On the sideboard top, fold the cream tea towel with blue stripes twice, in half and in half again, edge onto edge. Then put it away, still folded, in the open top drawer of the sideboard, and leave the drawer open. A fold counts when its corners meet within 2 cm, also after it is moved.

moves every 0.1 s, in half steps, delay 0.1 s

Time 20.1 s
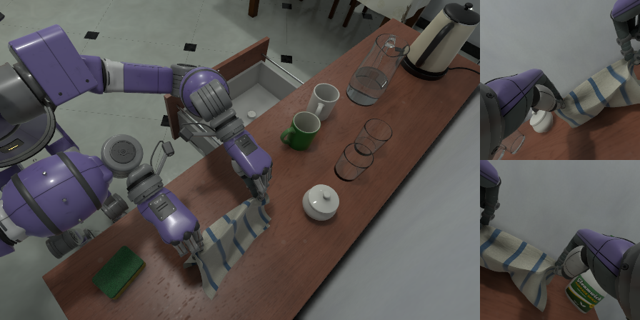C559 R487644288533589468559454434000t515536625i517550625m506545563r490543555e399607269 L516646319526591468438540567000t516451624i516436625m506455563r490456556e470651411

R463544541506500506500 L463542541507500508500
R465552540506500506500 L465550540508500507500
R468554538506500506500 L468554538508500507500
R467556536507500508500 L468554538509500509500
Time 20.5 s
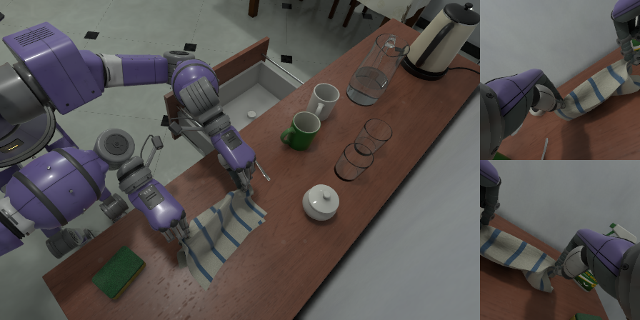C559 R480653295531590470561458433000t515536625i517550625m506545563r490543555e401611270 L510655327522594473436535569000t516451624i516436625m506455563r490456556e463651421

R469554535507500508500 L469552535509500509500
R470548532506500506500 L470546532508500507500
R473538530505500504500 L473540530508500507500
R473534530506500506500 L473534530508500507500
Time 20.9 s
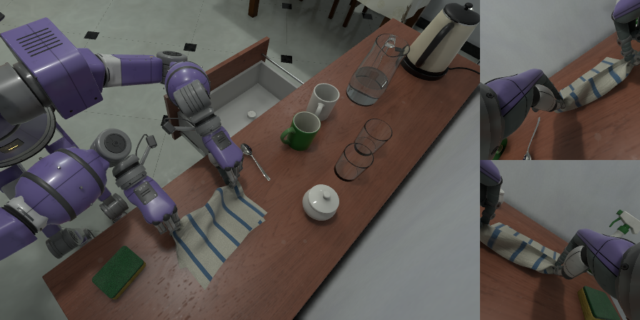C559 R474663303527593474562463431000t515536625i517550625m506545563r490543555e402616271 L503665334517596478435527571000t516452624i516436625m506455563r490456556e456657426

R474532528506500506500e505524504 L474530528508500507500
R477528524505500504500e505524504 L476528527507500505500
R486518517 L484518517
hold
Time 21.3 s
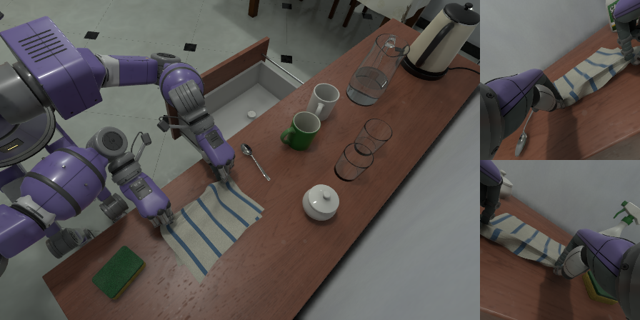C559 R469669308524594477564467430000t515536625i517550625m506545563r490543555e403620272 L498670339514597482434522572000t516452624i516436625m506455563r490456556e451661428

hold
L502500499501500502500
hold
R500500500 L500500500
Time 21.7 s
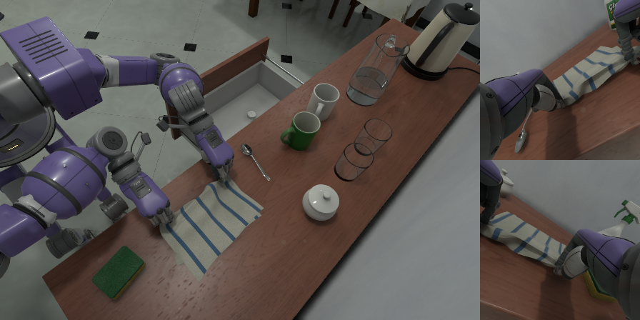C559 R469669308524594477564467430000t515536625i517550625m506545563r490543555e403620272 L498670339513598483434522572000t516452624i516436625m506455563r490456556e452661428

R499496498 L501496497499500498500
R505480493498500496500 L505480493495500496500
R511460487494500494500 L511462487491500491500
R516448483493500495500 L517450484488500491500
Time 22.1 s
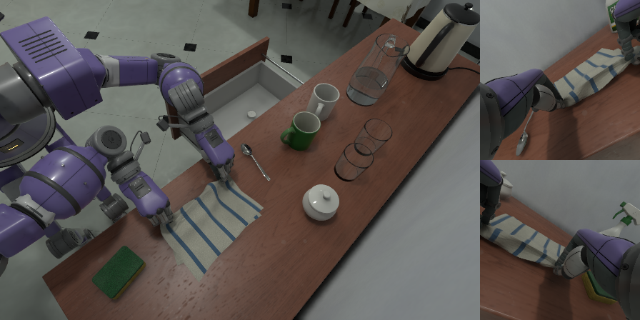C559 R470663306527593475563464431000t515536625i517550625m506545563r490543555e403617272 L500665337517596478435527571000t516452624i516436625m506455563r490456556e453660428

R516446480493500495500 L517448482487500489500
R517448482493500492500 L517448482488500491500
R517448482493500492500 L517448482488500491500
R516448480492502493500 L517450482490500490500
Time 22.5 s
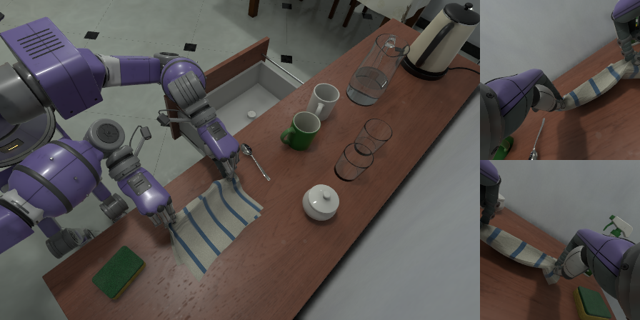C559 R474654302530591471561458433000t515536625i517550625m506545563r490543555e401611271 L504655334523593471437536568000t516451624i516436625m506455563r490456556e457657426

R516448480493502495500 L519452481490500490500
R518448479494500494500 L519450481490500490500
R518450479494500494500 L519452481491500491500e520480487
R518454479494500494500 L519454481491500491500e520476487
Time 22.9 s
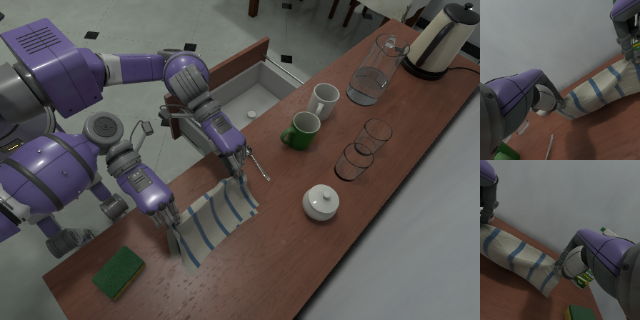C559 R478643298534588467559453434000t515536625i517550625m506545563r490543555e400605271 L508644329529589465440545566000t516451624i516436625m506455563r490456556e461652424

R516458483495500496500 L517458482492500493500
R510474490496500497500 L510474490494500497500
hold
R500500500
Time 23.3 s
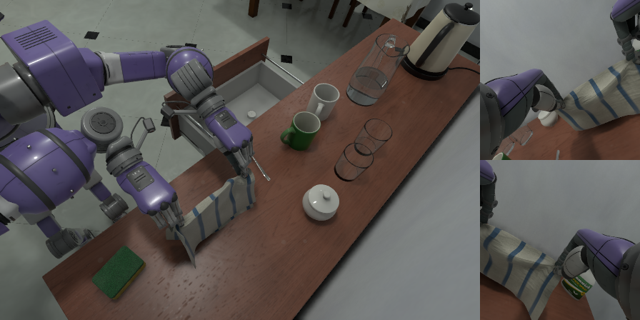C559 R480637295535586464558450436000t515536625i517550625m506545563r490543555e399602271 L510639327531587461441550564000t516451624i516436625m506455563r490456556e463648423

hold
hold
hold
hold
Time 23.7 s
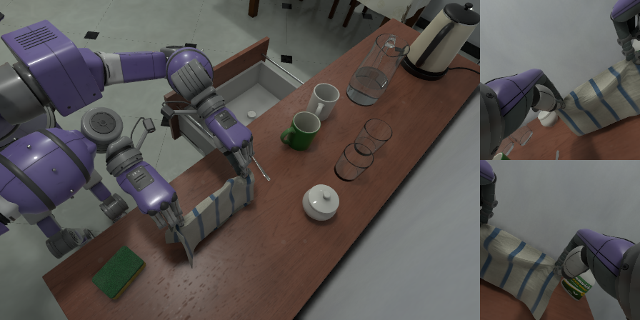C559 R480637295536586464558450436000t515536625i517550625m506545563r490543555e399602271 L510639327532587461441550563000t516451624i516436625m506455563r490456556e463649423

R500500500
hold
hold
hold
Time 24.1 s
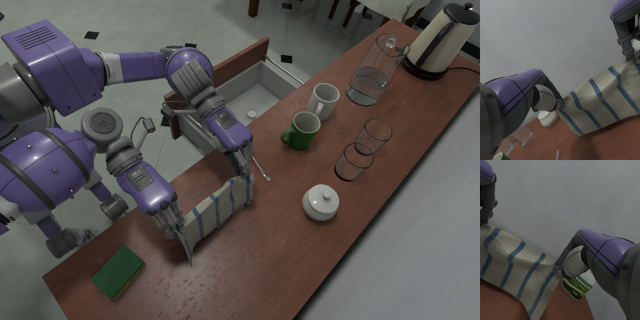C559 R480637295536586464558450436000t515536625i517550625m506545563r490543555e399602271 L510639327532587461441550563000t516451624i516436625m506455563r490456556e463649423

hold
hold
hold
hold
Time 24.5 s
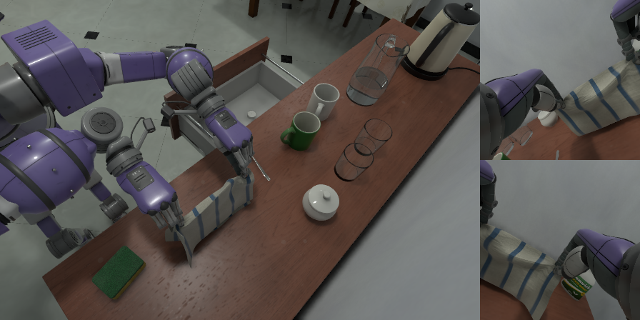C559 R480637295536586464558450436000t515536625i517550625m506545563r490543555e399602271 L510639327532587461441550563000t516451624i516436625m506455563r490456556e463649423

hold
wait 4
R502496499 L501496497
R506478494 L505478493499500498500
R514460488499500498500 L513460486
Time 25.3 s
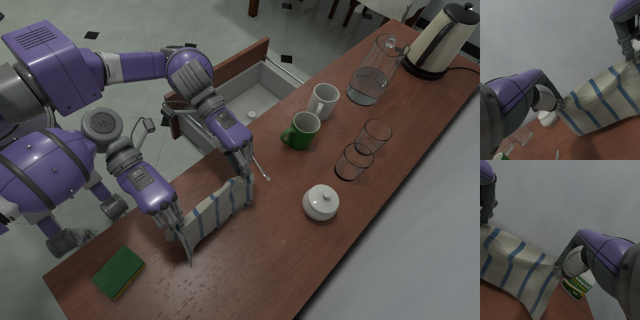C559 R480636295536586464558450436000t515536625i517550625m506545563r490543555e399601271 L510638326532587461441550563000t516451624i516436625m506455563r490456556e464646423

R524458473498500496500 L525458475499500498500
R535466463495498496500 L537466464e530470468
R546482450495496496500e497508490 L548482454
R552494445495496496500 L553494442
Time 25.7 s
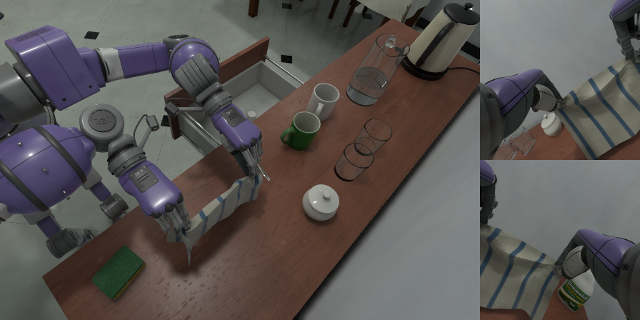C559 R487628288538585463557447438000t515536625i517550625m506545563r490543555e398600271 L518630319532586461441551563000t516451624i516436625m506455563r490456556e471640415

R554502439496496497500 L554500437
R554502439495496496500 L554500437
R554502439497496495500 L554502439
R555502441497494495500 L556502440
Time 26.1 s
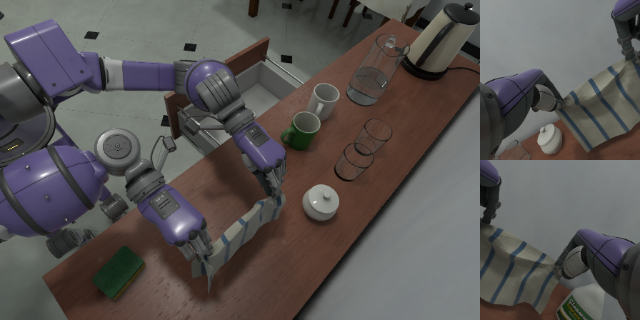C559 R497628277540583462558444440000t515536625i517550625m506545563r490543555e399603270 L528630308532586461441550563000t516451624i516436625m506455563r490456556e477645397

R555504438495494496500 L555502438500500500500
R555504441494496494500 L555500441
R548502447495496496500 L550502446
R540502456497496495500 L543502457499500498500
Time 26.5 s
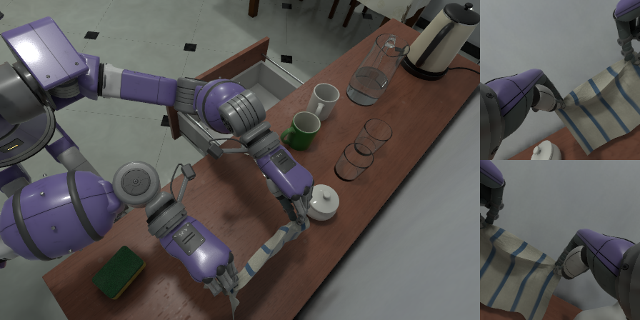C559 R509629264544581461558441443000t515536625i517550625m506545563r490543555e402607273 L539630296531587461441550564000t516451624i516436625m506455563r490456556e479644381

R524502473 L524502473
R510504493 L510502493
R497514506 L497516506
R491530512 L490530515
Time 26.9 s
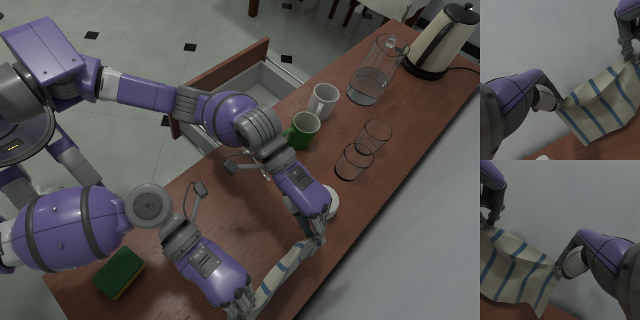C559 R513629260546580461558440445000t515536625i517550625m506545563r490543555e403609274 L543631291532587461442550564000t516451624i516436625m506455563r490456556e479643377

R481536519 L480538522
R471534531 L473532530501500502500
R464526538501500502500 L466526539
R463522541 L464520542
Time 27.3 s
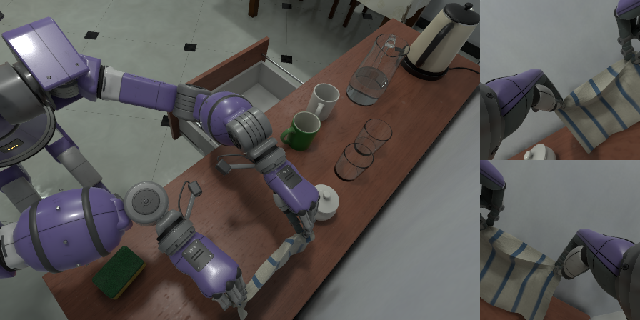C559 R508636265546580461557439445000t515536625i517550625m506545563r490543555e400610270 L539638296532587461441550564000t516451624i516436625m506455563r490456556e478649387

R463520541 L462522543e488504566
R462522543502500504500 L460520544501500502500
R460522544 L458520545504500503500
R460520544502502504500 L459520542
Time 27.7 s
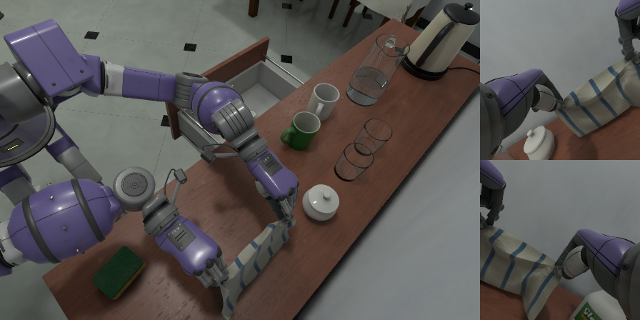C559 R500641274545580462558441445000t515536625i517550625m506545563r490543555e399610267 L531642305531587462441549564000t516451624i516436625m506455563r490456556e474649401

R458520545503502505500e498506496 L460520544505502504500
R459520547506502506500 L459520547505500504500
R459520547506502506500 L458518548505500504500
R458520545506502506500 L459520547506500506500
